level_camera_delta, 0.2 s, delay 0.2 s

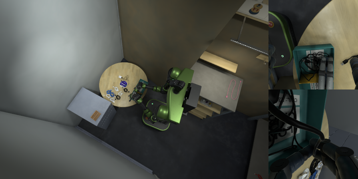R -5 1924 639, -53 57 -63, -12 -78 -61, 0, tips 0 -3 145, 12 2 146, -12 4 147. L -3 1810 551, 0 100 0, -79 0 62, 126, tips 0 75 146, 12 -74 147, -12 -74 146. Base. Camera 1984, 1 93 36, 100 -1 0

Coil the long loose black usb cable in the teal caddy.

R505513497510500492500t500511494i500491496m500489495 L500500500i500500500m500500500 B500500500
